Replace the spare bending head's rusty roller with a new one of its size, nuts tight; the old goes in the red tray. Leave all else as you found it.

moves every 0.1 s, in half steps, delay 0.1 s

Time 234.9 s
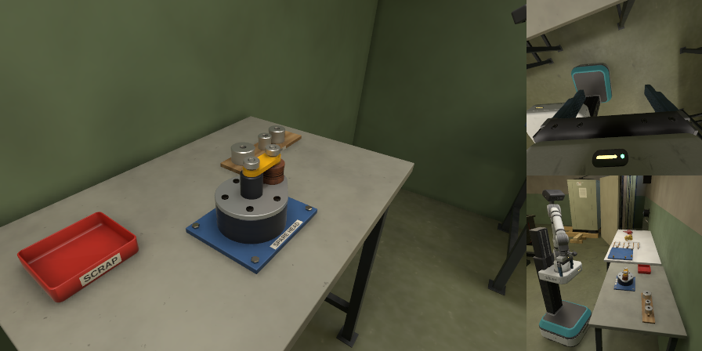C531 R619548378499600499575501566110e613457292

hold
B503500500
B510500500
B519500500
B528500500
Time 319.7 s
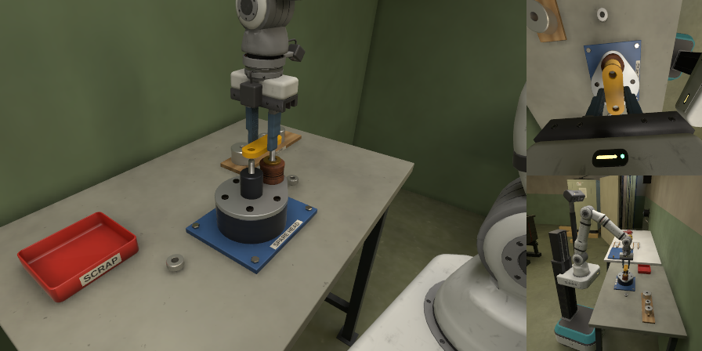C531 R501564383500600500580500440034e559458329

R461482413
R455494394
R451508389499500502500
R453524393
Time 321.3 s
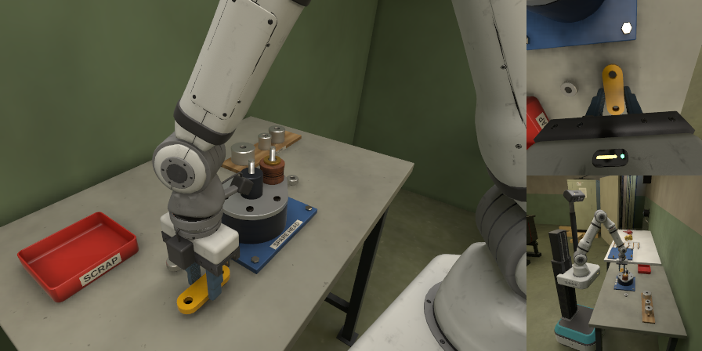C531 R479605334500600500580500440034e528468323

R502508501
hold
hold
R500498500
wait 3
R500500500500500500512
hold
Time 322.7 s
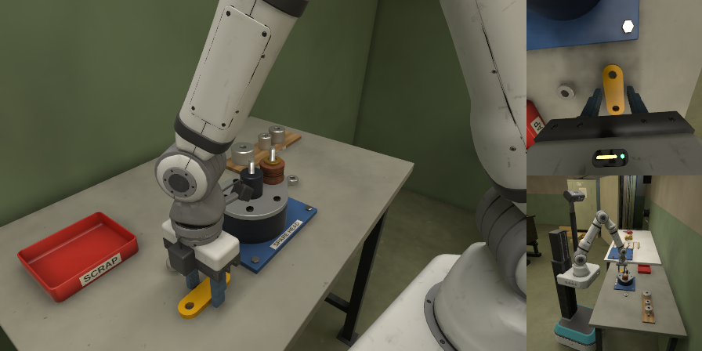C531 R479607334500600500580500440046e526469324

R500472500
R502444501
R503412507
R507390515
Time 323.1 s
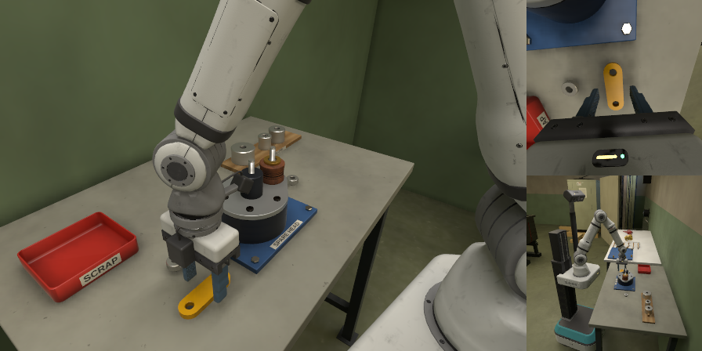C531 R479601334500600500580500440056e531466323

R515382528
R521388542
R525398557
R532414572
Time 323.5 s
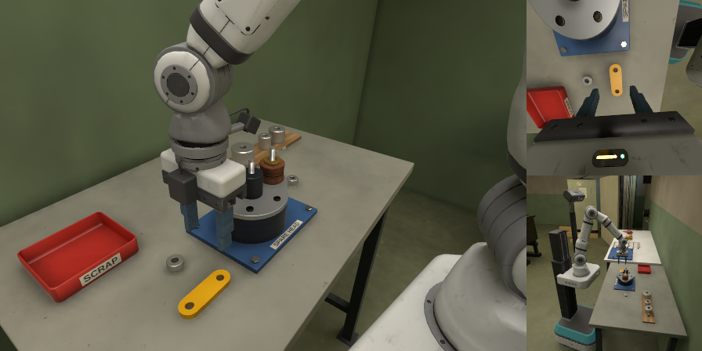C531 R482578339499600500580501441056e550459320

R540430585
R546448597
R550464609
R554478617
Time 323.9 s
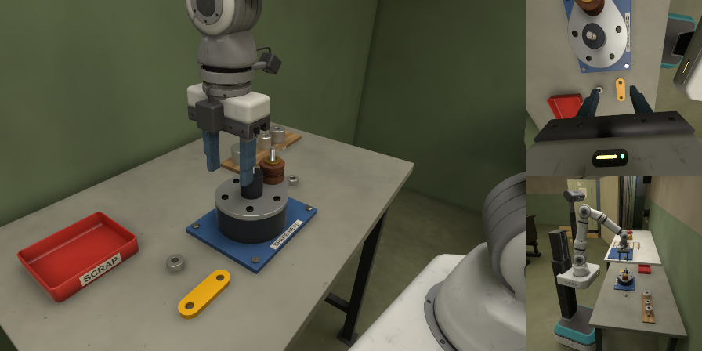C531 R490563356499600500580501441056e561456320

R556492621
R555504615502500497500
R549516601
R538526578
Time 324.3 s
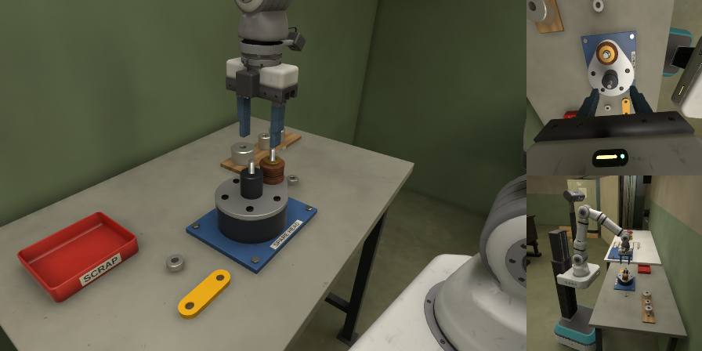C531 R501560380499600499580500441056e562457326

R522534545
R509534519
R503520507
hold
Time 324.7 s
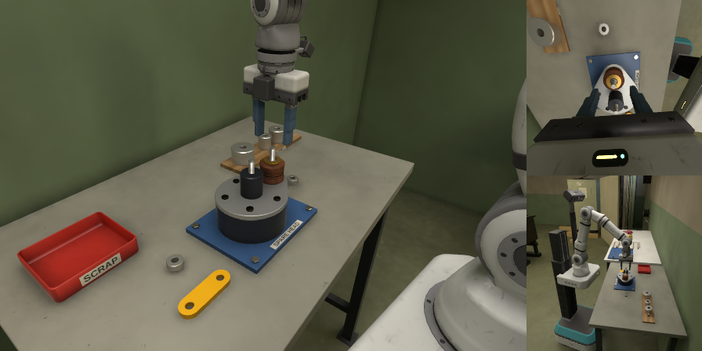C531 R506566391500600500580500441056e559458332

R500500500
hold
hold
hold
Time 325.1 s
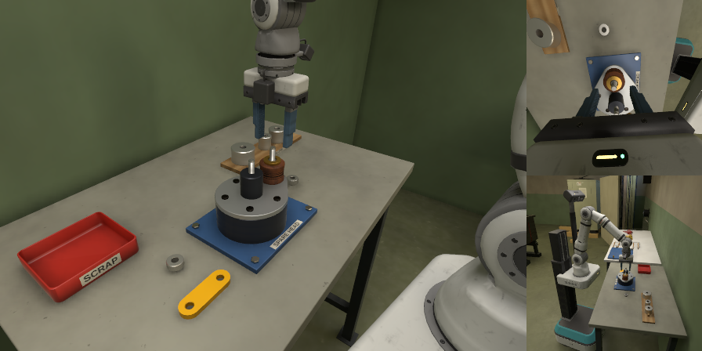C531 R506566391500600500580500441056e558458333

hold
R500512500
R500526500
R500536500
R500538500500500500492
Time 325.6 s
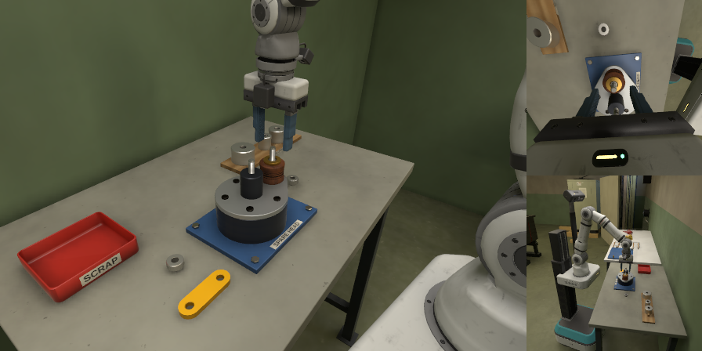C531 R506569391500600500580500441056e557459334

R500534500
R500526500
R500516500
R500510500
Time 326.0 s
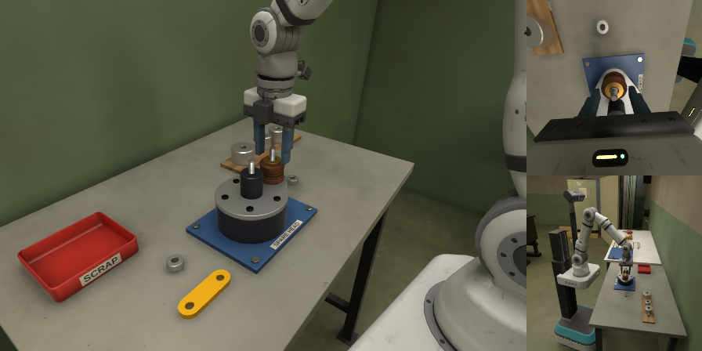C531 R506576391500600500580500441048e555460337

hold
hold
R501498498500500500483
hold
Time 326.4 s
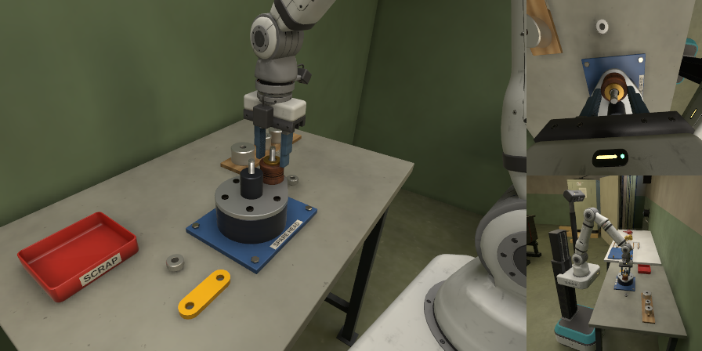C531 R506577391500600500580500441048e554461338

R500500500
hold
hold
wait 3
R500482500
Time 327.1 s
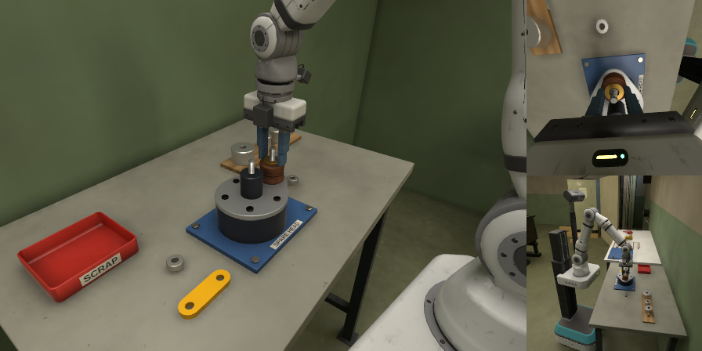C531 R506577391500600500580500441035e554461337

R500464500
R502448501
R502446501
R503450502
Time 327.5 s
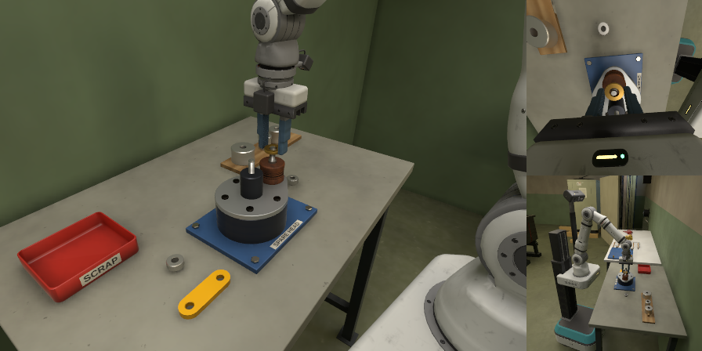C531 R506569391500600500580500441035e557459335

R512458504
R537470514
R562482527
R583500535
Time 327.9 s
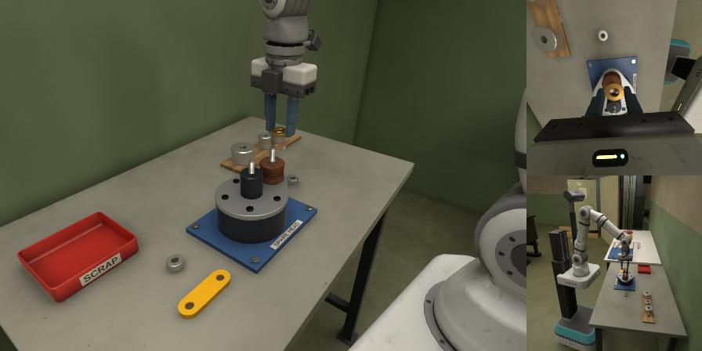C531 R511562393500600500581500441035e561458331

R591520538
R583546535
R572570529
R557594523
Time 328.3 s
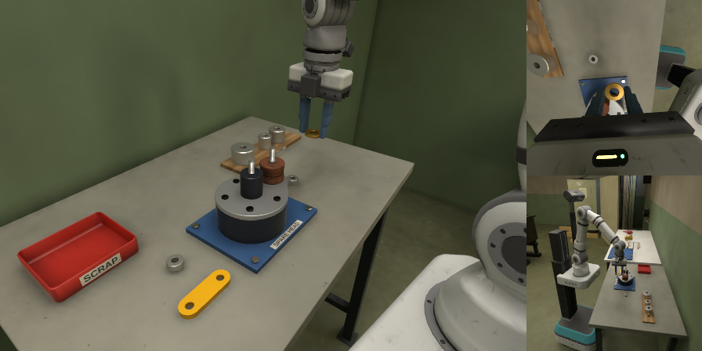C531 R529568401500600500580500441035e565457332

R543610519
R529620511
R517618507
R509602501
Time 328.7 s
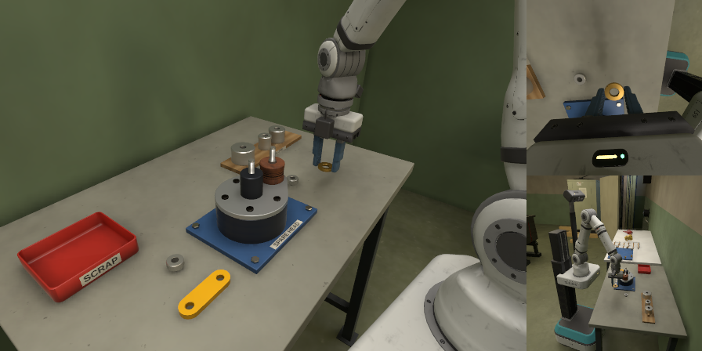C531 R537591404500600500580500440035e562462346

R503578500
R501552498
R500530500
R500516500
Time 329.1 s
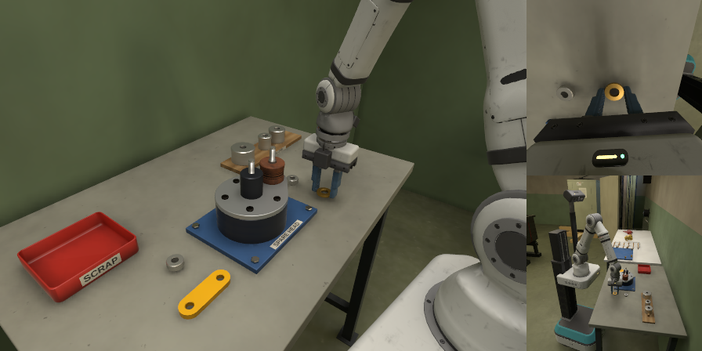C531 R538606404500600500580500440035e557468359

R500510500
hold
hold
R500502500500500500513
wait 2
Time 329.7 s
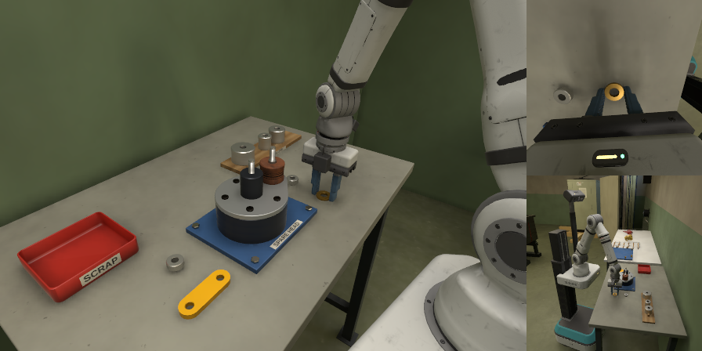C531 R538608405500600500580500440035e556469361

hold
hold
hold
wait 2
R500496500500500500524
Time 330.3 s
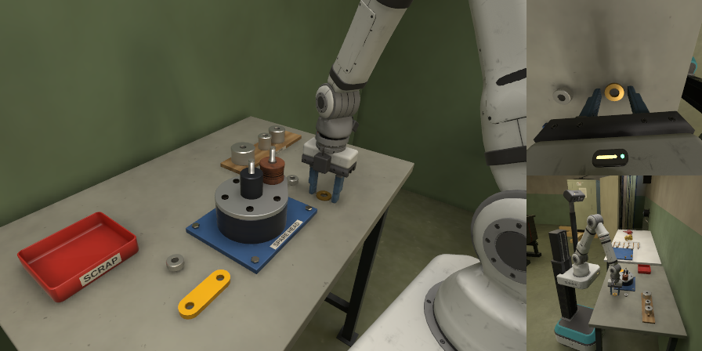C531 R538608405500600500580500440048e556470361

R500476500
R500450500
R497416498
R492392497
